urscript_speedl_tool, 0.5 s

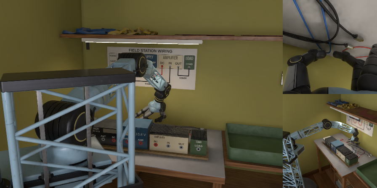R 85 597 1662, -19 93 31, -96 -11 -26, 18, tips 0 -22 157, 30 125 157, 0 19 159, -30 125 157. Base. Camera 636, 0 24 97, 100 -1 0

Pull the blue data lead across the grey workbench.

speedl(in_tool([0.000, 0.007, 0.041, -0.10, 0.00, 0.00]), a=5)
rq_move(226)
set_thumb([0.000, 0.003, 0.001])
set_index([0.000, 0.000, -0.001])
set_middle([0.000, 0.001, 0.002])
set_ring([0.000, 0.000, -0.001])
set_base([0.000, 0.000, 0.000])
